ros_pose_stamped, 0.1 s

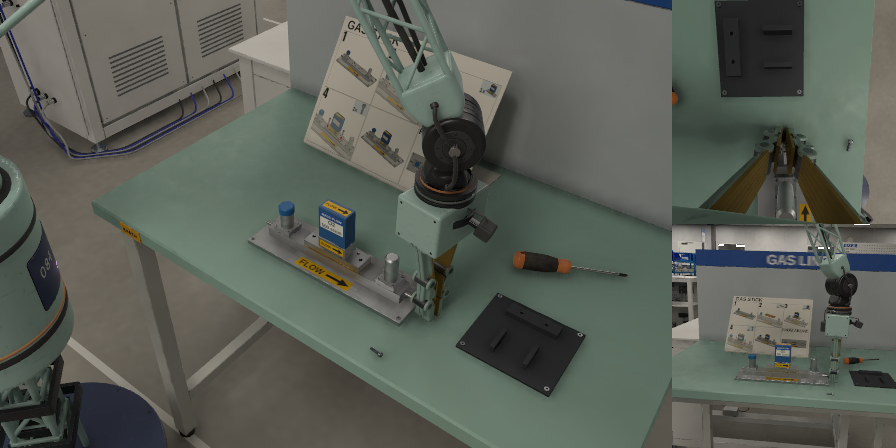R 792 -222 902, 0 0 -100, -84 -55 0, 8. Camera 499 -928 1692, 14 76 -63, 98 -18 0
pose: {position: {x: 0.7917, y: -0.2218, z: 0.9024}, orientation: {x: 0.880, y: -0.475, z: 0.000, w: 0.001}}
gripper: {position: 0.0078}

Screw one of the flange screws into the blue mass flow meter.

pose: {position: {x: 0.7968, y: -0.2272, z: 0.9034}, orientation: {x: 0.880, y: -0.475, z: 0.000, w: 0.001}}
gripper: {position: 0.0065}
